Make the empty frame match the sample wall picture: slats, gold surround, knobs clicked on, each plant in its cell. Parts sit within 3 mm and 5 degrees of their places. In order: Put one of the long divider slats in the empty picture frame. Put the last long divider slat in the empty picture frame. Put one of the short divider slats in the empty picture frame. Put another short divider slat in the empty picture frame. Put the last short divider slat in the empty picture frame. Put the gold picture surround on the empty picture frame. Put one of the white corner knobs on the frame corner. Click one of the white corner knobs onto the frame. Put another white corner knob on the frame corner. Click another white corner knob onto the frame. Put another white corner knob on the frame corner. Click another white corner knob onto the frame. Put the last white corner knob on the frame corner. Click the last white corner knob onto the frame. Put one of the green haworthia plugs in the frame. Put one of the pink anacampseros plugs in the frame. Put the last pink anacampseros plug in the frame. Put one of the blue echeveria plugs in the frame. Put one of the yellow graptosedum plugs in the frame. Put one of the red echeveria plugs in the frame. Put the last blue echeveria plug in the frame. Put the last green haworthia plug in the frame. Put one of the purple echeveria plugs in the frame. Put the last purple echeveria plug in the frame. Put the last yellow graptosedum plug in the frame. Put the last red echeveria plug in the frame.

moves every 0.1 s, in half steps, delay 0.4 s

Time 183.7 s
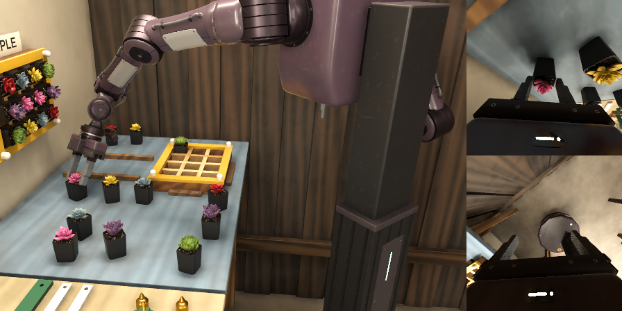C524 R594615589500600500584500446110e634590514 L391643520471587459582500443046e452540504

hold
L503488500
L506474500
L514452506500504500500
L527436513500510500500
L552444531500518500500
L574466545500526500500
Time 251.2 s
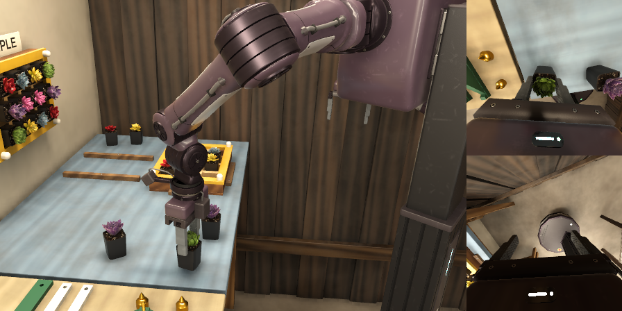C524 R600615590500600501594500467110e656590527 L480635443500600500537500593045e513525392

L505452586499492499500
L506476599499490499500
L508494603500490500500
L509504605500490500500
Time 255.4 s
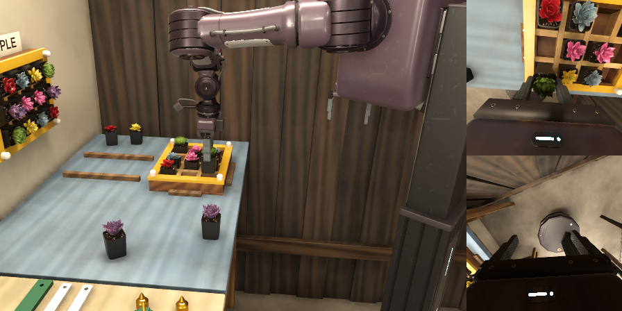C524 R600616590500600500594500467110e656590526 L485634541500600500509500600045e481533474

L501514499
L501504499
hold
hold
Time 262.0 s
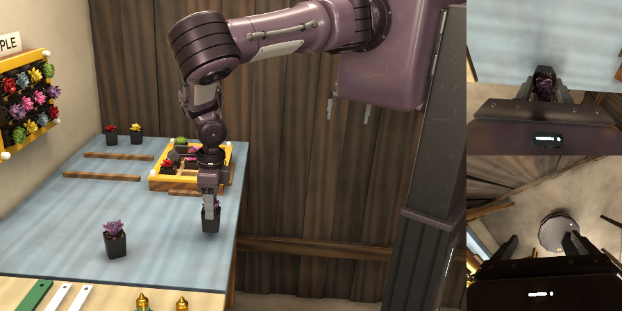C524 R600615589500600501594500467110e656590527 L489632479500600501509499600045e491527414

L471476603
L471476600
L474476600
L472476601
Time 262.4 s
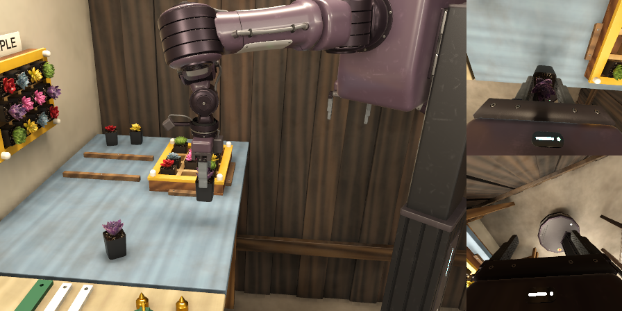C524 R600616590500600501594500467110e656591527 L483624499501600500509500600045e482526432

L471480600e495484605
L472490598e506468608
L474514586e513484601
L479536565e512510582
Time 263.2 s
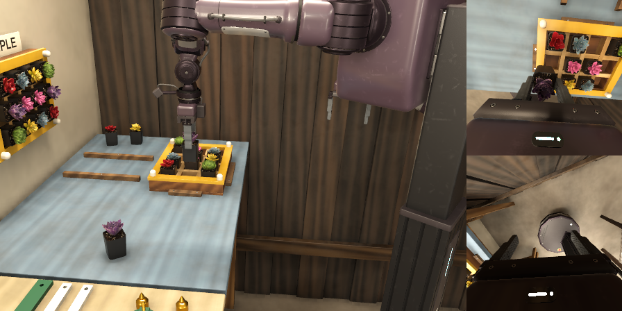C524 R600616590500600500594500467110e656590527 L471621540501600500509500600045e481522474

hold
hold
hold
hold
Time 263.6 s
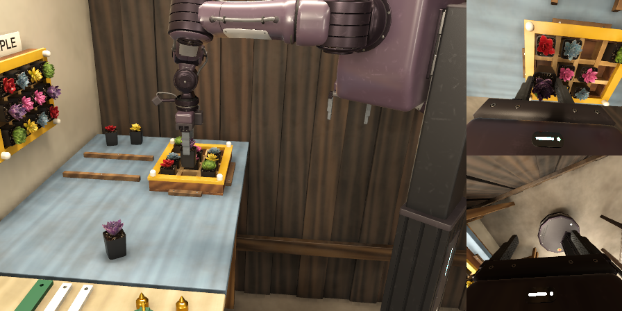C524 R600615590500600501594500467110e656590526 L470627543500600500509500600045e481525477

hold
hold
hold
L501500499
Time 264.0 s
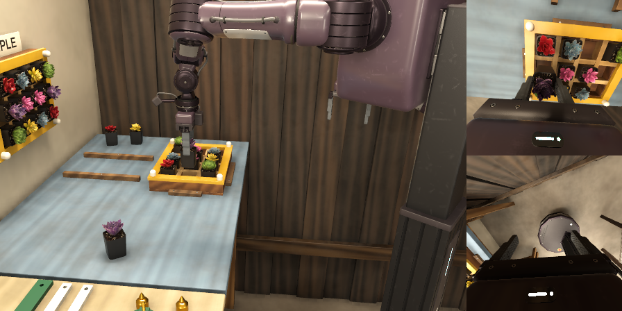C524 R600615590500600500594500467110e656590527 L470627543500600500509500600045e481525477

L500506497
L502516496
L503524497
L503534497
L501542499
L501544499
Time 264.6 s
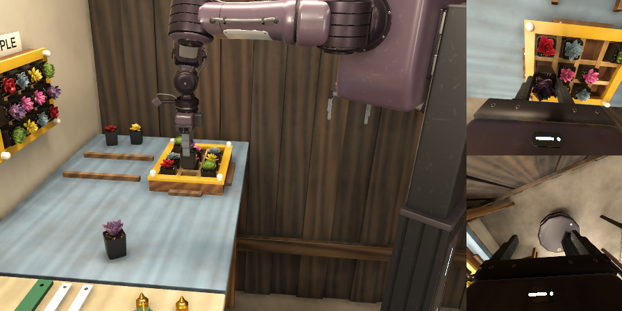C524 R600616590500600500594500467110e656590527 L470629543500600500509500600045e481526477

L500542497
L501530499
L501514499
L501504499
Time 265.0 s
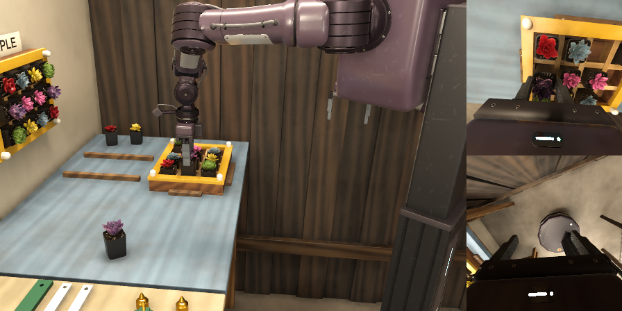C524 R600616590500600500594500467110e656590527 L470639543500600500509500600045e483531479

hold
hold
L503500497500500500506
hold
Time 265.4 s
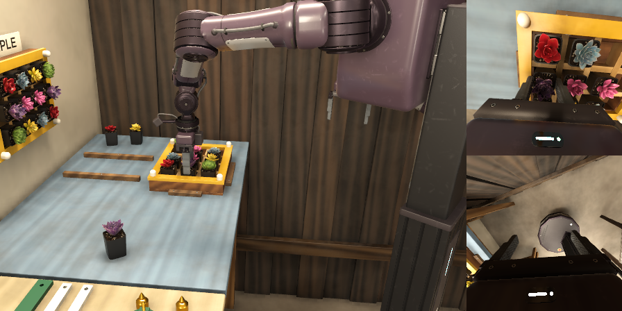C524 R600615590500600501594500467110e656590526 L470642543500600500509500600045e483534480

hold
hold
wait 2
L500496500
L500486500
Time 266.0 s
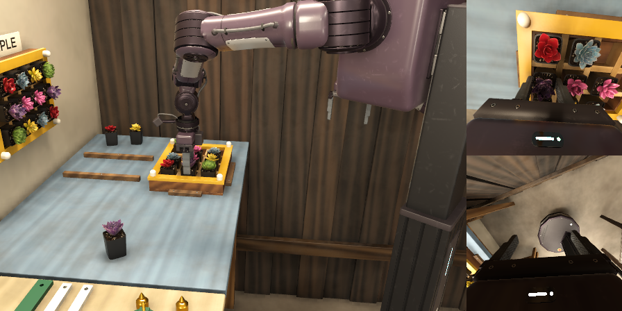C524 R600616590500600500594500467110e656590527 L470642543500600500509500600051e483534480

L501468499
L502438496
L499416490499502501500
L492420472500508500500
Re497500506 L483442447500514500506e487458449
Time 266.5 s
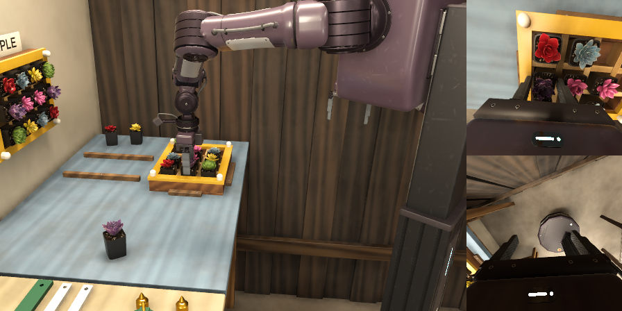C524 R600616590500600500594500467110e656590527 L470639543500600500509500600051e483532479

L472472422500522500500
L465496406500528500500
L463508397500530500500
L463508397500532500500
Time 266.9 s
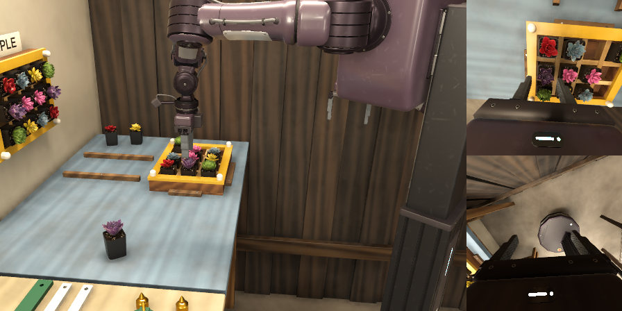C524 R600616590500600500594500467110e656590526 L468623537499600500515500599051e480523470

L463508397499532499500
L462506400500530500500
L464508399500530500500e511490434
L464508399500530500500e514498437
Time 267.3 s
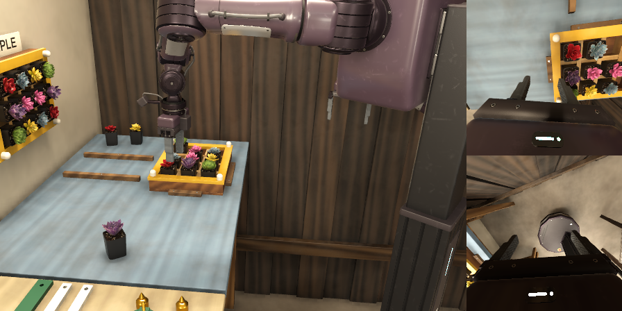C524 R600615590500600500594500467110e656590527 L459624515500600500537500593057e478520452

L462506400500530500500e517510434
L463508397499530501500e520514440
L464508399499532501500e520514445
L464506399500532500500
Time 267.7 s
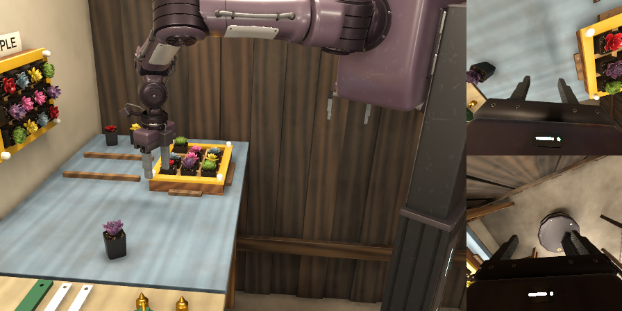C524 R600615590500600501594500467110e656590526 L451626495500600500555500583057e481519436

L465506403500530500500
L468506412499526501500
L477504436499520501500e510512482
L488500464500512500500
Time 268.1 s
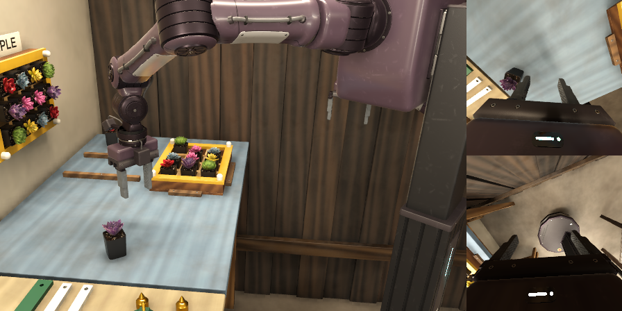C524 R600615590500600501594500467110e656590527 L443628473500600500573500568057e486522422

L497498486
hold
L503498500
hold
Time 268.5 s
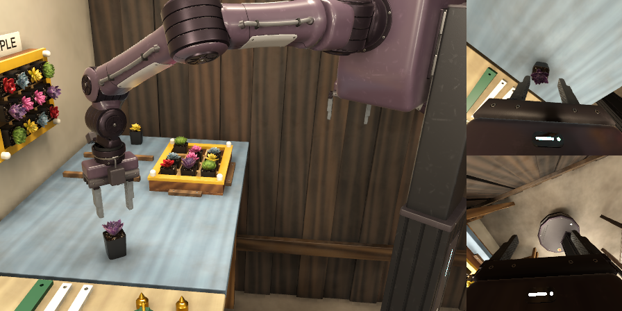C524 R600615590500600501594500467110e656591527 L436629455500600500584500554057e489524417

L503500500
L503508500500504500500
L503522500500506500500
L503548500500508500500
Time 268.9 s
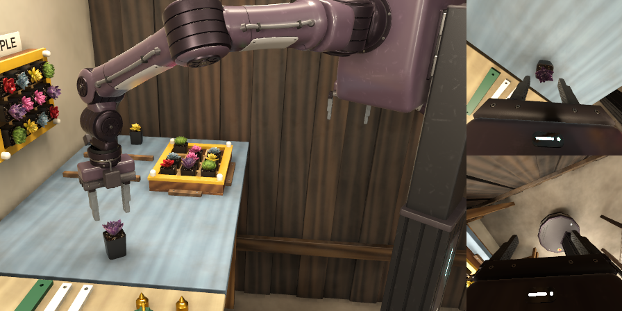C524 R600615590500600501594500467110e656591527 L436629454500600500585500553057e489524417

L503566500500508503500
L503556500
L503532500500502500500
L503512500
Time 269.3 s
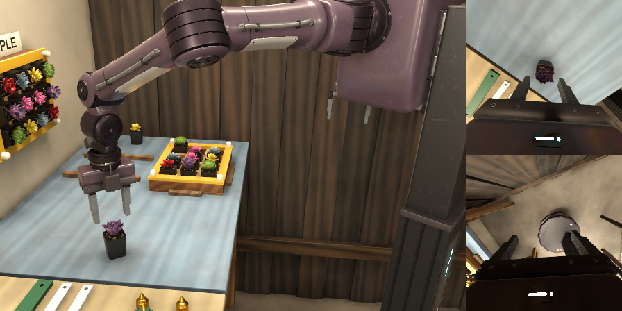C524 R600615590500600501594500467110e656591527 L436635454501600500587499550057e487525420

hold
hold
L503496500501500501497
hold
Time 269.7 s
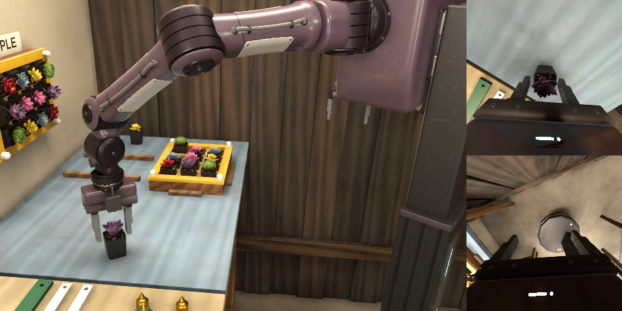C524 R600615590500600501594500467110e656591527 L436644454500600500588500548057e486528423

hold
hold
L503498500500500500497
hold
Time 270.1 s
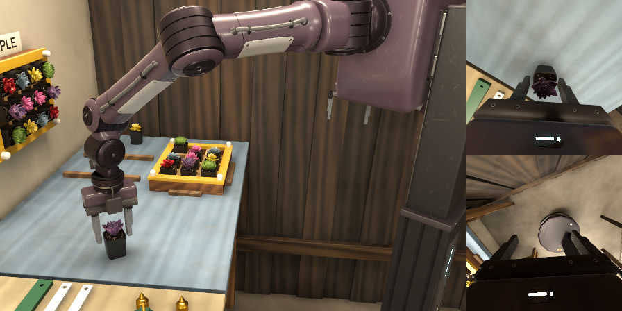C524 R600615590500600501594500467110e656591527 L436644454500600501588500548057e486528423

L503498500500500500497
hold
L503498500499500501497
hold
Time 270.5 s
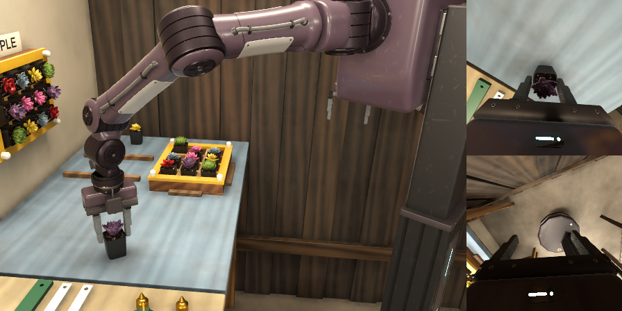C524 R600615590500600501594500467110e656591527 L436644454500600501588500548051e486528423

L503498500500500500497
hold
hold
hold
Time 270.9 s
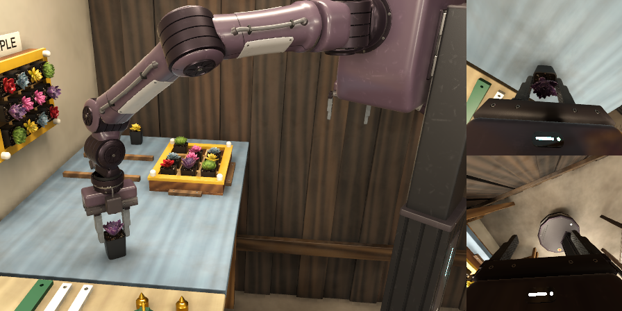C524 R600615590500600501594500467110e656591527 L436644454500600500588500548046e486528423

L503488500
L506476503
L517452509500498500500
L532436516
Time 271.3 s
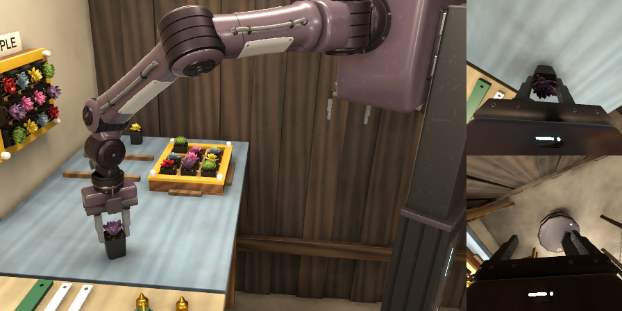C524 R600615590500600501594500467110e656591527 L436644454500600500588500548046e486528423

L550436529500494500500
L567448538500492500500
L577460545500490500500
L580470548499490499500
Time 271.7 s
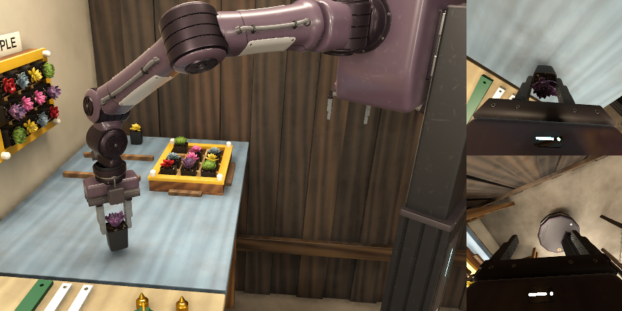C524 R600615590500600501594500467110e656591527 L439635456500600500587500548046e489525417

L581472550500490500500e502494496
L584472550500490500500e500492497
L585472548500492500500e496494504
L584474547501492499500e490498510
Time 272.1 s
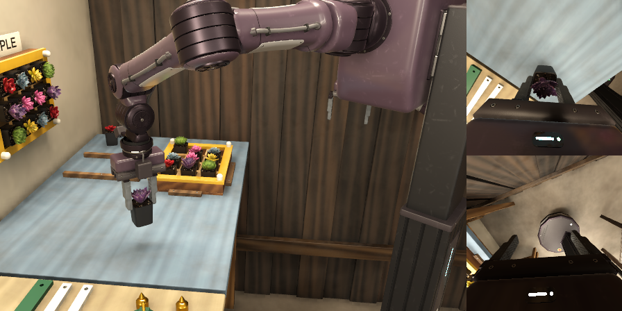C524 R600615590500600501594500467110e656591527 L457625467500600500583500555046e493524411

L578474544501492499500e488496517
L570476541500492500500
L550484529500494500500
L529492516
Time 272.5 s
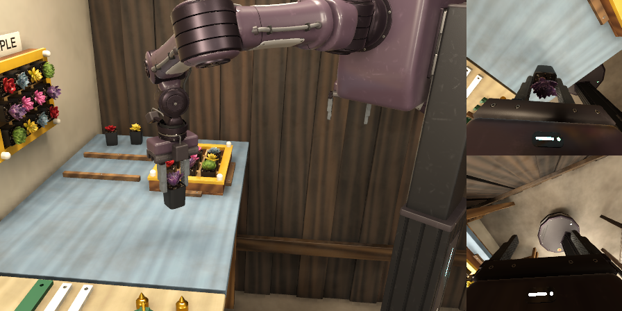C524 R600615590500600500594500467110e656590527 L473620477499600500580500560046e493523412

L514494506
hold
hold
hold
